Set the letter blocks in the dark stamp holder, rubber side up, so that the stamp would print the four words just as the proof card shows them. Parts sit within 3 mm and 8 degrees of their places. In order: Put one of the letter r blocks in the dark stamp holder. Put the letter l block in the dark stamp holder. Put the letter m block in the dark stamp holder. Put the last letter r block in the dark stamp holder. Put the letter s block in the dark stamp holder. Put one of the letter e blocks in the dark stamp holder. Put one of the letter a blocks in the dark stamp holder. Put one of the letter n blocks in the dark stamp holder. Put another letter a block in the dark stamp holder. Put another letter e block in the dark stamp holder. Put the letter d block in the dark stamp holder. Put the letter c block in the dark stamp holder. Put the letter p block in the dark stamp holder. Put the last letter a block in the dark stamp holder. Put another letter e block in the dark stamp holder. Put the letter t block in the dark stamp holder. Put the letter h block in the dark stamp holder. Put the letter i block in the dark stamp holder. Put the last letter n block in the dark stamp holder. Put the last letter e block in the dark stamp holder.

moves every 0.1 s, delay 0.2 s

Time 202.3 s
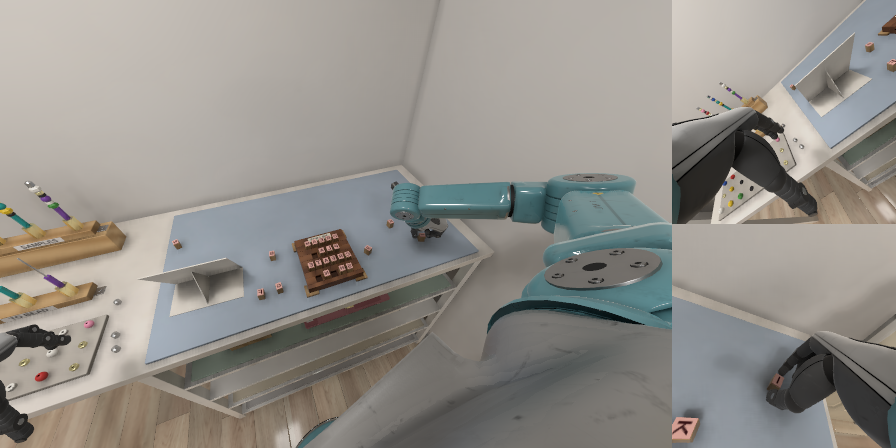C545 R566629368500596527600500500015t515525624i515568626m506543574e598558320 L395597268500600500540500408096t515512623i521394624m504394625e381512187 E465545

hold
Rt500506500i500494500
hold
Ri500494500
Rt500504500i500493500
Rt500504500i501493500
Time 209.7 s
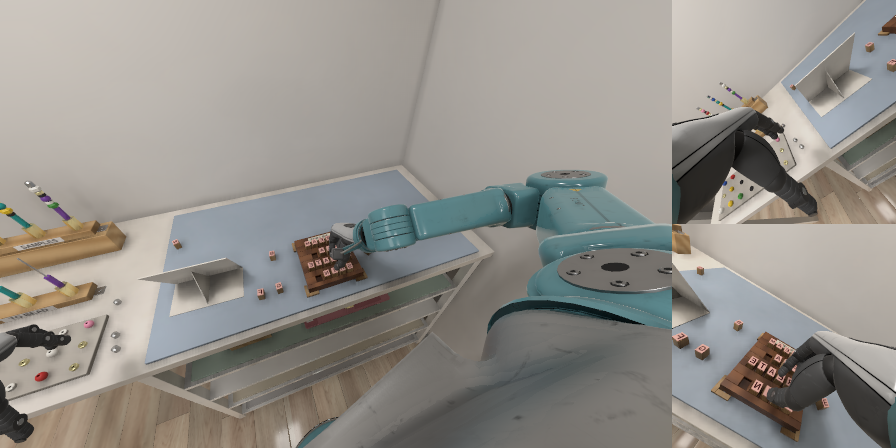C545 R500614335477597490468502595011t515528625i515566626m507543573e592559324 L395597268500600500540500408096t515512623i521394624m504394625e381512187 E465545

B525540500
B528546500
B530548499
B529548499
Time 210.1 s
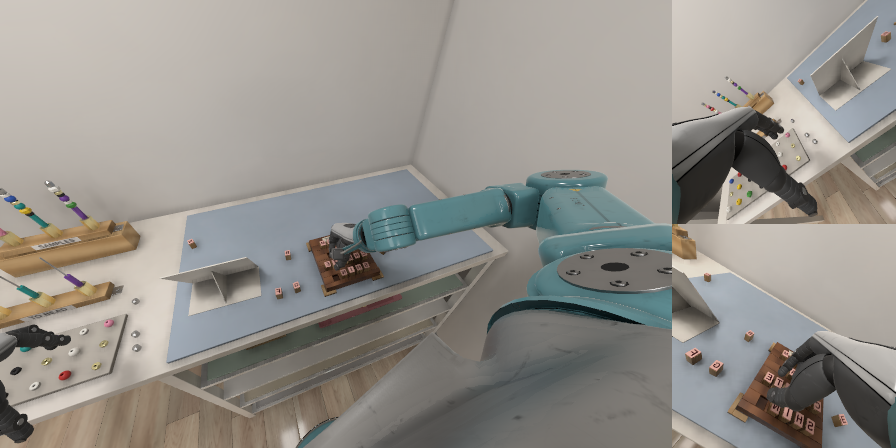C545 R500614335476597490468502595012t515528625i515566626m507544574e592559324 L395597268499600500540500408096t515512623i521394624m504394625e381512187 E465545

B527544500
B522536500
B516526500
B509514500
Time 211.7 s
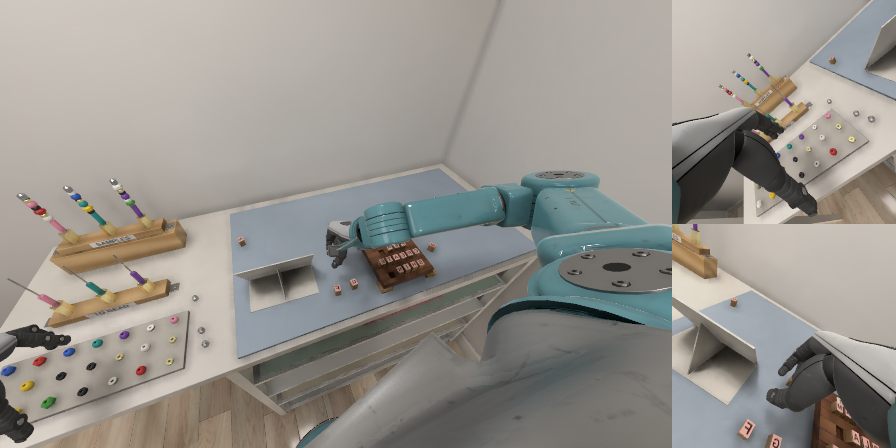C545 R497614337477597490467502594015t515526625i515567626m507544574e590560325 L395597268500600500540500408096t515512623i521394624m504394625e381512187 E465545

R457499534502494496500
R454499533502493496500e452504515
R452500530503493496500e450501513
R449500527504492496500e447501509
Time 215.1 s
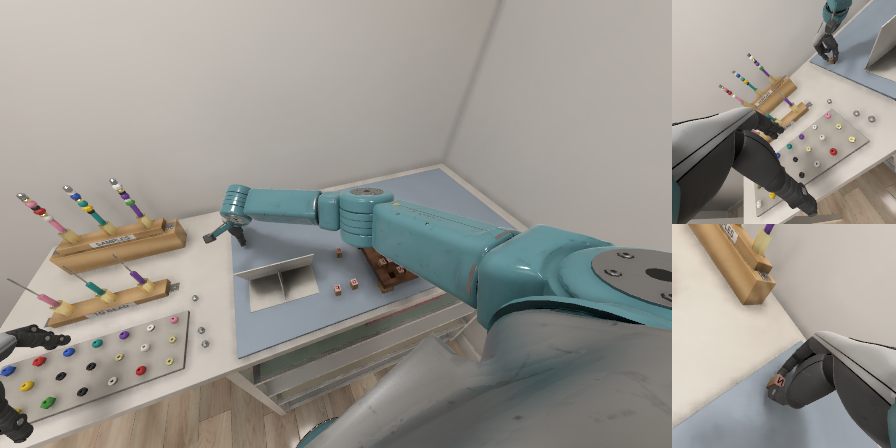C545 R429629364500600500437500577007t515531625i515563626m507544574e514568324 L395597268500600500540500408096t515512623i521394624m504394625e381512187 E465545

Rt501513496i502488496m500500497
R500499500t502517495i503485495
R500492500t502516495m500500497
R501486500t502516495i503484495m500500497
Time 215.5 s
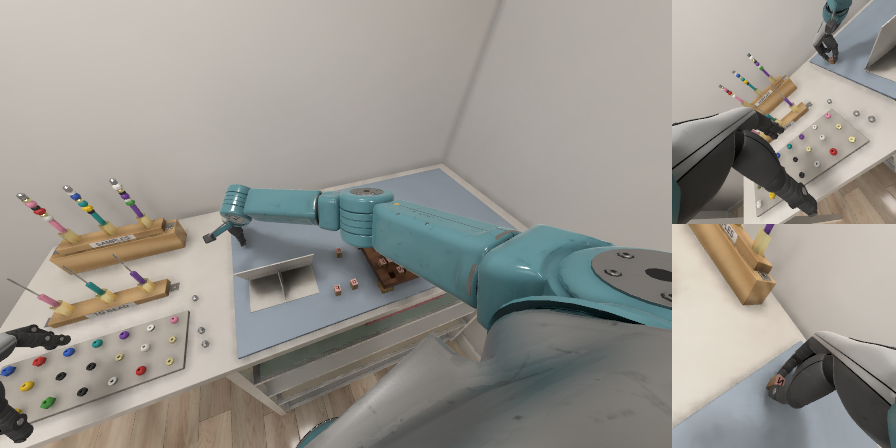C545 R429628364500600500437500577005t515532624i515561626m507544573e514568324 L395597268500600500540500408096t515512623i521394624m504394625e381512187 E465545

R507489499i502484494m500500497
R515495498500501500500m500500497e519498511
R527498497500503500500
R537497496500504500500m500500497
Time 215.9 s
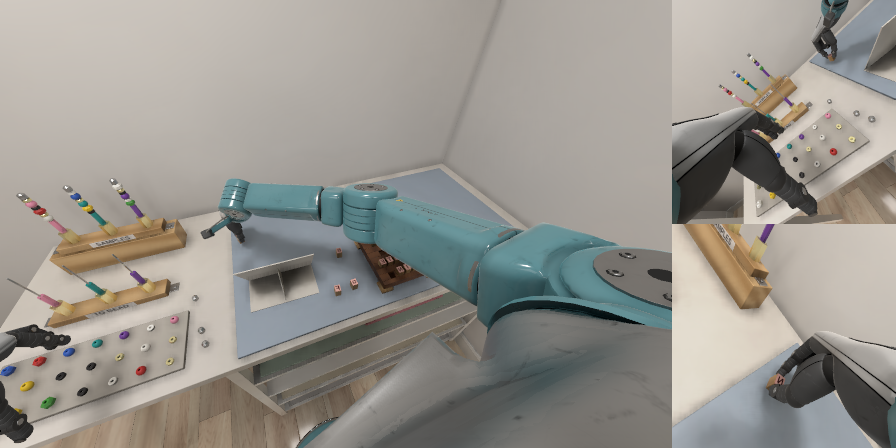C545 R430624363500600500437500577004t515533624i517561626m507544569e516567326 L395597268500600500540500408096t515512623i521394624m504394625e381512187 E465545

R545497495500504500500
R549497494500504500500m500500497
R551497494499504500500
R551497495499505500500m500501498
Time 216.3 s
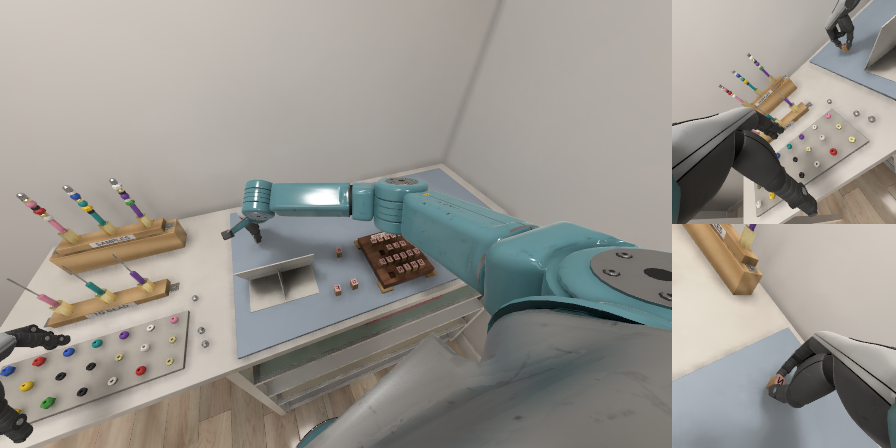C545 R445623362499600501441499581004t515533624i516560625m507544566e532568332 L395597268500600500540500408096t515512623i521394624m504394625e381512187 E465545

R551496495499505499500e547494502
R551497494499504499500e546491500
R551497494499505499500e546491497
R551497494500505500500e547491493
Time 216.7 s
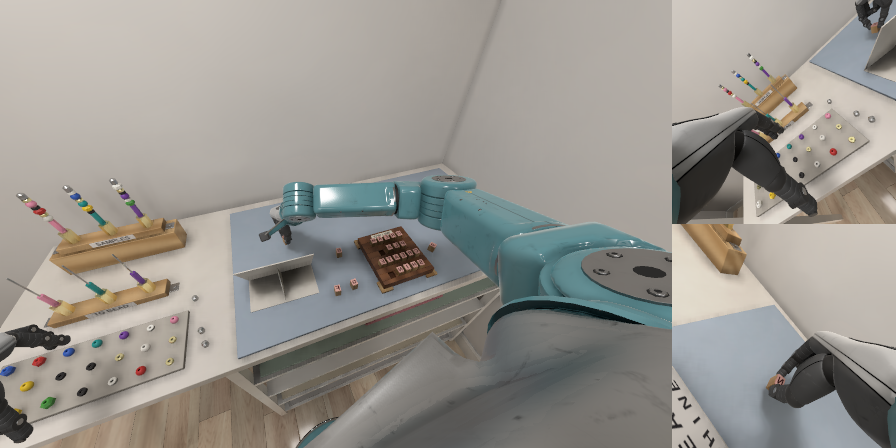C545 R467621359499600501446499584004t515533624i516560625m507545564e554568334 L395597268500600500540500408096t515512623i521394624m504394625e381512187 E465545

R550496495500504500500e546487491
R550496494499504499500
R550493494499505499500
R550490495500505500500
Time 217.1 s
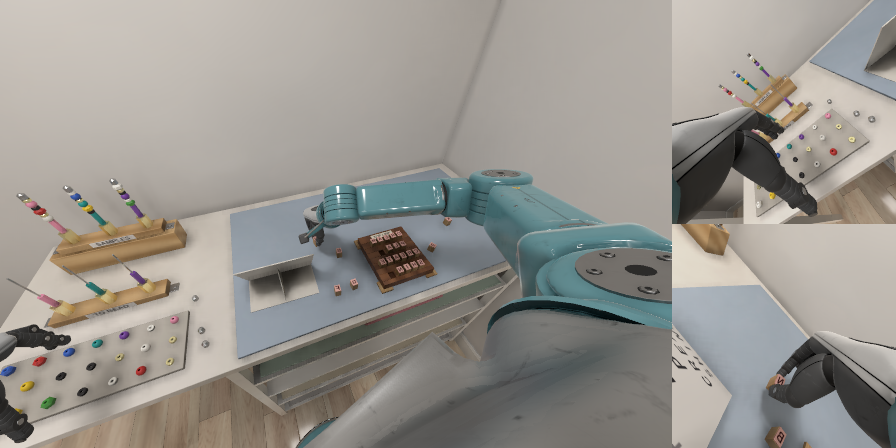C545 R489620357499600501452499588005t515533624i516560625m507545563e575563332 L395597268500600500540500408096t515512623i521394624m504394625e381512187 E465545

R551493495500505500500
R550498494500505500500
R546500494499504499500
R541500495499503499500
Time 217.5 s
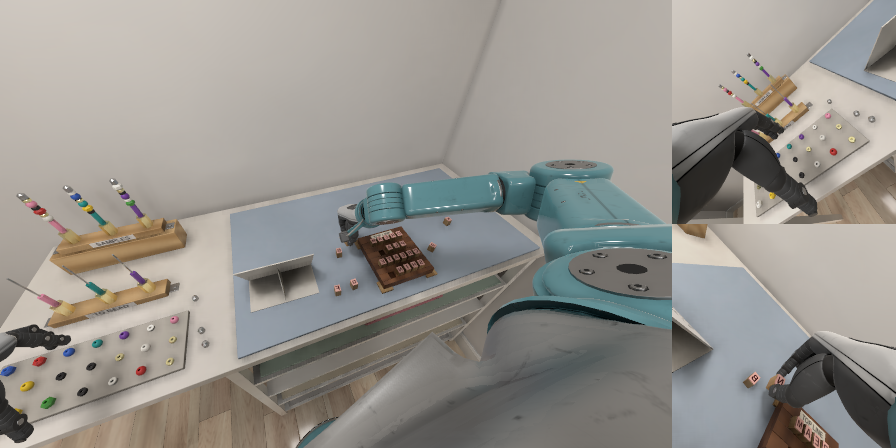C545 R511617354499600501459499591005t515533624i516560625m507545563e594554324 L395597268500600500540500408096t515512623i521394624m504394625e381512187 E465545

R532501497500503500500
R523502498500502500500
R514503499
R507504499499501499500
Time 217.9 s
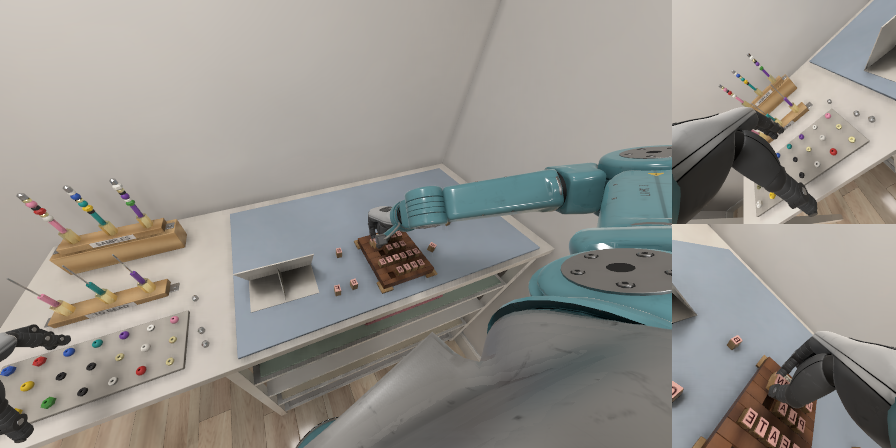C545 R529617352499600500464499593005t515533624i516560625m507545563e606544315 L395597268500600500540500408096t515512623i521394624m504394625e381512187 E465545

R502504500
R500503500
hold
Rt503516495m500500499
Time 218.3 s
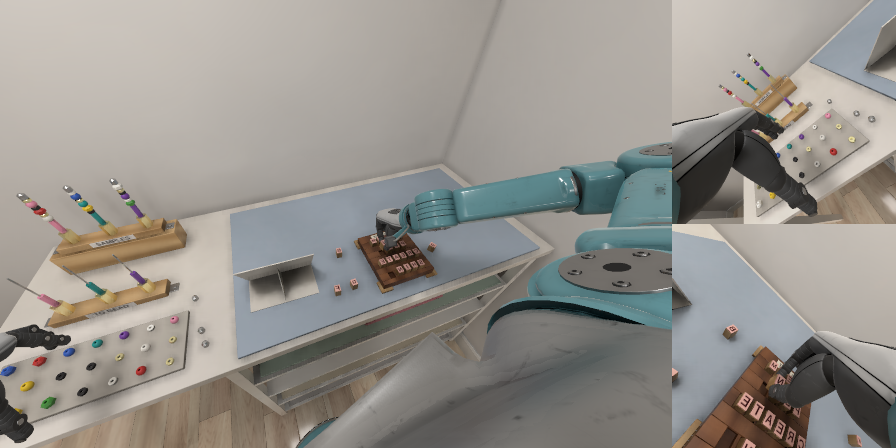C545 R533618352500600500465500594005t515533624i516560625m507545563e608542313 L395597268500600500540500408096t515512623i521394624m504394625e381512187 E465545

hold
hold
R500503500501502501500
R500507500502503502500
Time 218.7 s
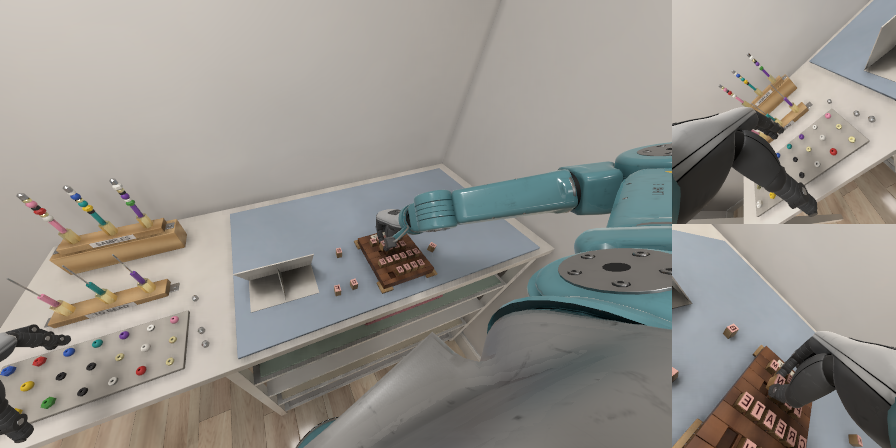C545 R533619352500600500465500594005t516533624i516560625m507545563e608543313 L395597268500600500540500408096t515512623i521394624m504394625e381512187 E465545

R500509500502502501500
R500509500501501500500
R500508500
R500507500
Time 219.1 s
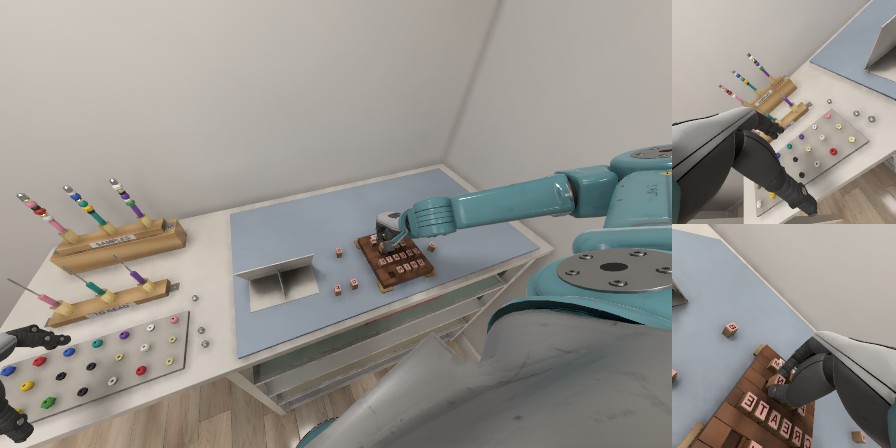C545 R533621352499600502468498595005t516533624i516560625m507545563e607544313 L395597268500600500540500408096t515512623i521394624m504394625e381512187 E465545

R500506500
R500506500
R500506500
hold
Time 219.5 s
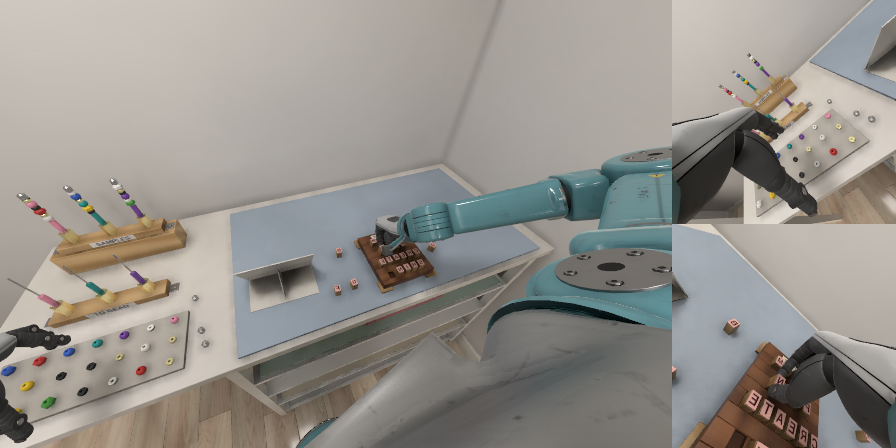C545 R533624352499600502468498595005t516533625i516560625m507545563e607545314 L395597269500600500540500408096t515512623i521394624m504394625e381512187 E465545

hold
R500500500
Rt501513496i501489497
Rt500504499i500496499
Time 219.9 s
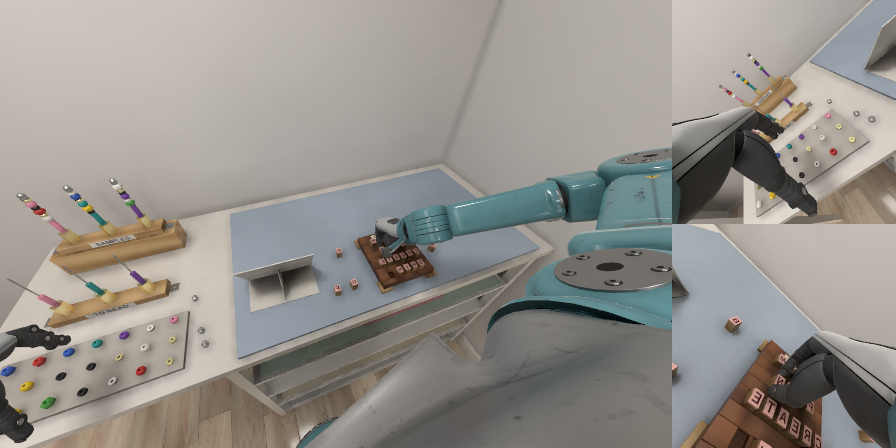C545 R533625352499600502468498595005t516532625i516560625m507545563e607546314 L395597268500600500540500408096t515512623i521394624m504394625e381512187 E465545

Rt500499500i500501500
Rt500498500
Rt500498500i500501500
Rt500498500i500502500
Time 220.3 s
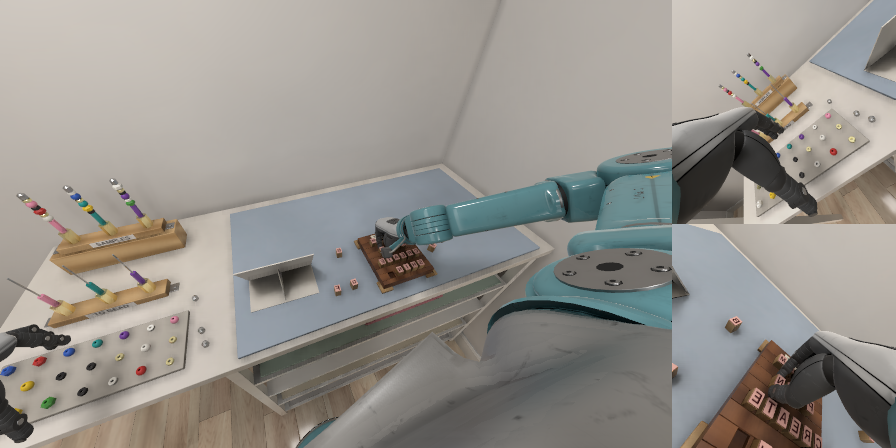C545 R533625352499600502468498595007t515531625i516562626m507545563e606546314 L395597268500600500540500408096t515512623i521394624m504394625e381512187 E465545

Rt500497500i500503500
Rt500496500
Rt501497500
Rt501497500
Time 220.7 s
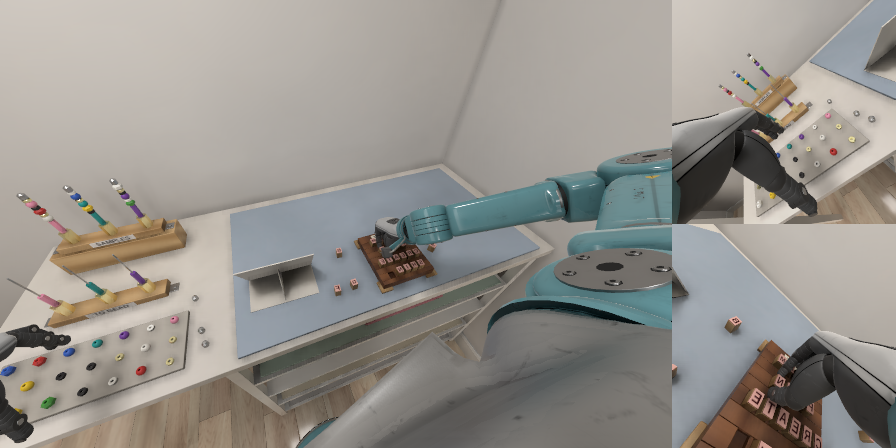C545 R533625352499600502468498595011t515529625i516564626m507545563e606546314 L395597268500600500540500408096t515512623i521394624m504394625e381512187 E465545

R500499500t501498500
R500493500
R501484500m500500502
R507477501500497499500t499501500m500499506
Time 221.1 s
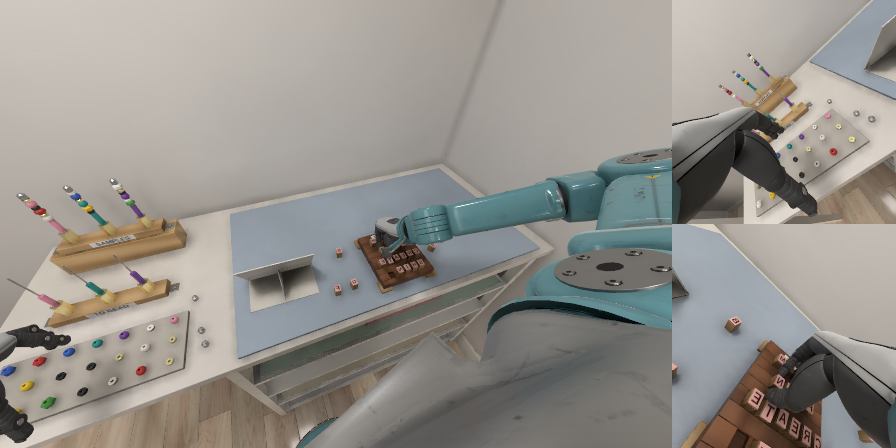C545 R533625352499600502468498595014t516526624i516565626m507545563e607546314 L395597268500600500540500408096t515512623i521394624m504394625e381512187 E465545

R514475502501494497500t499502500m500498507
R525482504502489494500i499501500m500498505
R535493505503485492500m500498504
R543500506504482491500m499499503e514475474
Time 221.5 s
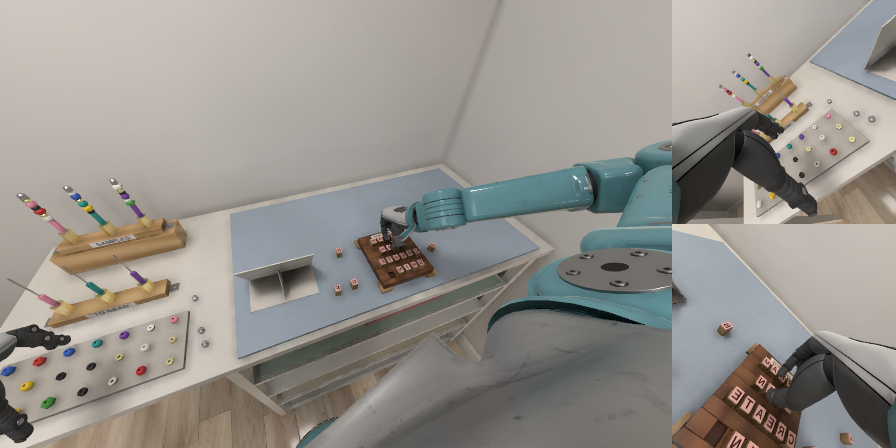C545 R537615353502600503462498592012t516527624i516565626m507543569e610540310 L395597268500600500540500408096t515512623i521394624m504394625e381512187 E465545

R547501506504481491500
R545500506505482492500m500501502
R540500506505483493500
R532503504504487494500
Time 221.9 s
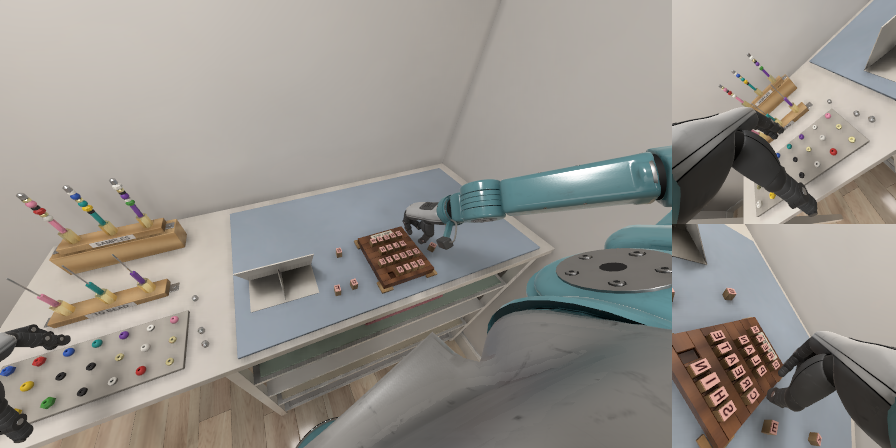C545 R557614356513598511439499579011t515528624i515566626m506542572e616528300 L395597268500600500540500408096t515512623i521394624m504394625e381512187 E465545

R523506503503491496500m500501501
R513508502502494498500
R506506501501497499500
R502504500
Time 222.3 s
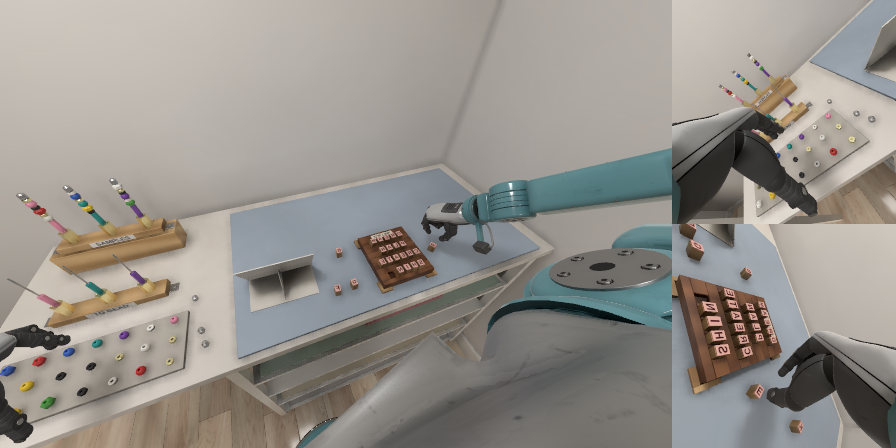C545 R569616357518596520426500567012t515528624i515566626m507543573e617521295 L395597268500600500540500408096t515512623i521394624m504394625e381512187 E465545

R501502500
hold
R500501500
hold
hold
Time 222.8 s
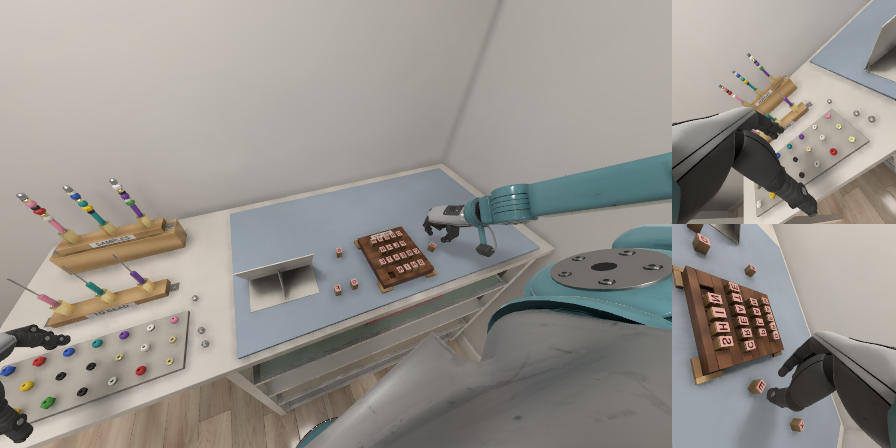C545 R570617358518596521424500566012t515528624i515566626m507543574e617522295 L395597268500600500540500408096t515512623i521394624m504394625e381512187 E465545

hold
R499507499t500498500i500502500
R498515499
R499519501t500498500
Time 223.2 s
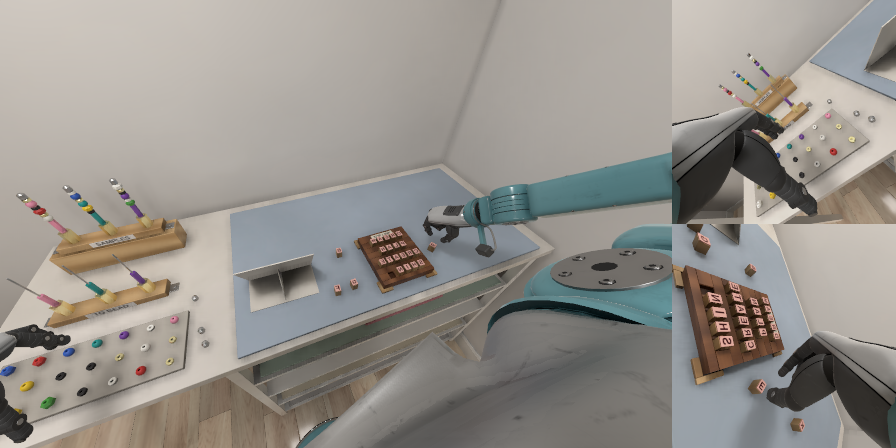C545 R570618358518596521425500566012t515528624i515566626m507543574e617522295 L395597268500600500540500408096t515512623i521394624m504394625e381512187 E465545

R501519502
R501516502
R502512502
R502507501501499499500
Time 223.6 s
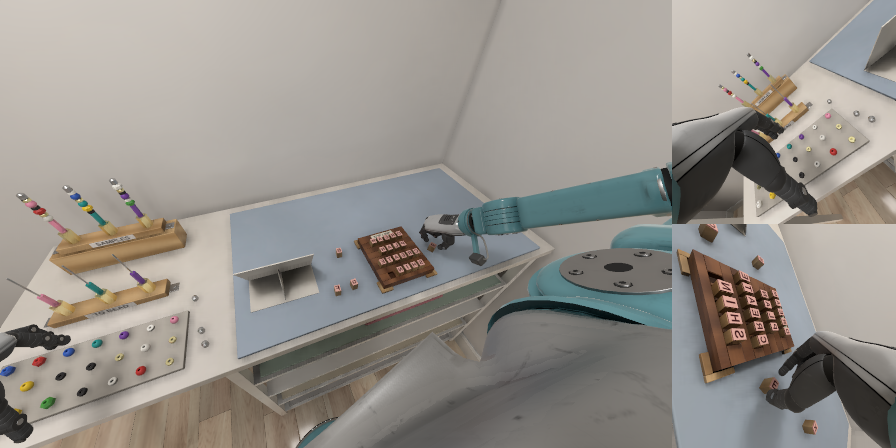C545 R570626358518596520425500566015t515526624i515568626m507543574e617528297 L395597268500600500540500408096t515512623i521394624m504394625e381512187 E465545

hold
R499500500500500500500
hold
hold
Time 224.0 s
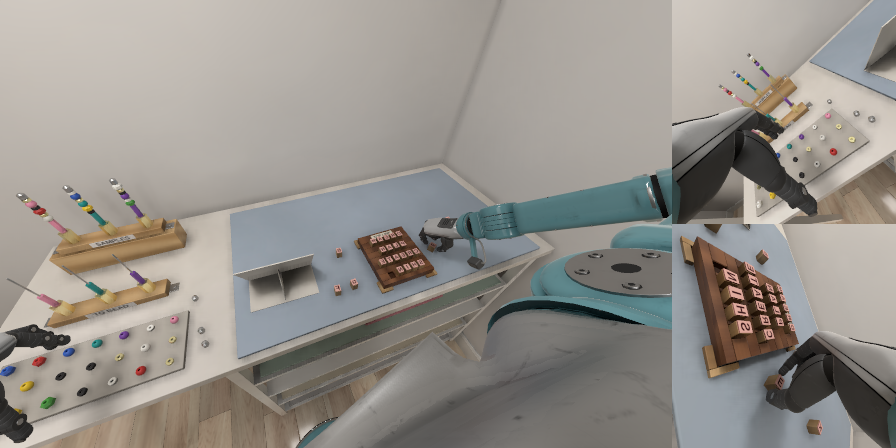C545 R571628358518596521424500565015t515526625i515568626m507543574e617531298 L395597268500600500540500408096t515512623i521394624m504394625e381512187 E465545

Rt500504500i500496500
Rt500506500i500494500
Ri501494500
Rt500505500i501494500
Rt500505500i501494500
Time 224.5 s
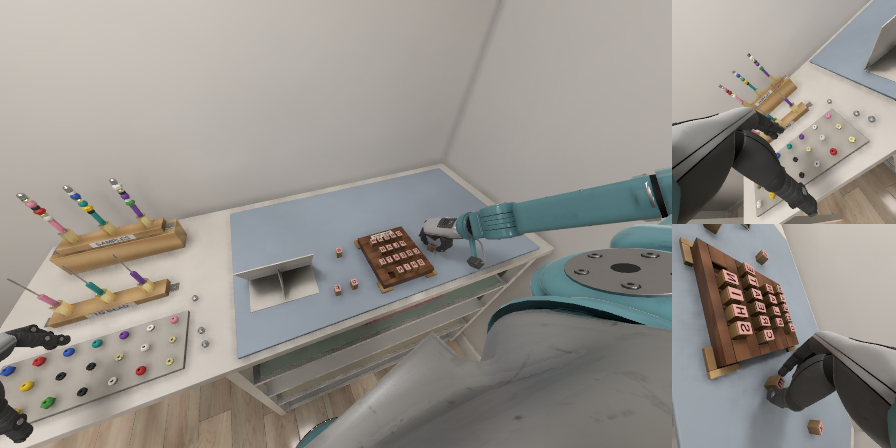C545 R571628358518596521424500565010t515529625i515565626m507543574e617531298 L395597268500600500540500408096t515512623i521394624m504394625e381512187 E465545

Rt500502499i500496499
Rt500508497i501491496m500500498
Rt501514495i502486494m500500497
R500498500t502516495i503486495m500500497
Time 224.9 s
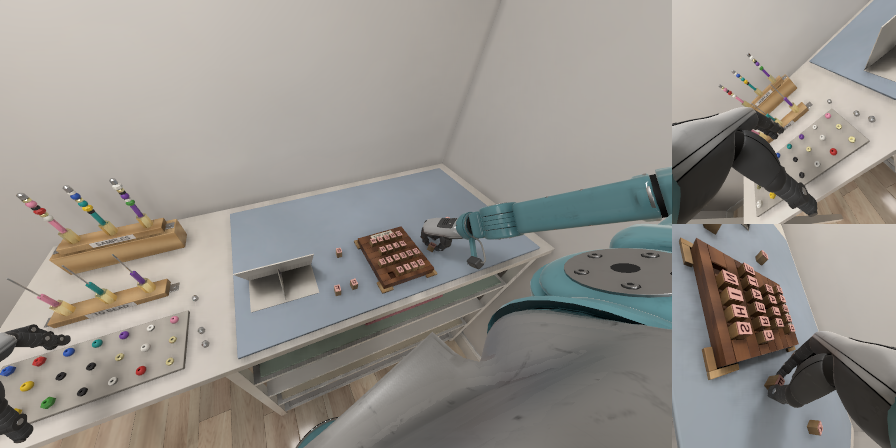C545 R571628358518596521424500565006t515531625i516561626m507543574e617531298 L395597268500600500540500408096t515512623i521394624m504394625e381512187 E465545

R500492500m500500497
R500485500i502486495m500500497
R498478500500496500500m500500497
R495474500500490500500m500500497
